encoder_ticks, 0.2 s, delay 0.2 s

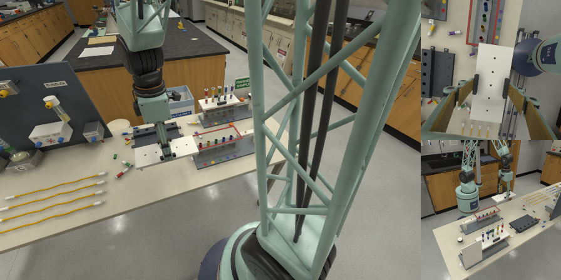R joints -12 12 132 2 36 -70, 514 111 212, 0 2 -100, -99 16 0, 101. Torso joints 11. Base. Camera 50 170 682, 61 -35 -71, -50 -87 0
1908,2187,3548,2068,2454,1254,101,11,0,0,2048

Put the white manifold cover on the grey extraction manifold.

2030,2139,3509,2048,2544,1150,88,11,0,0,2048
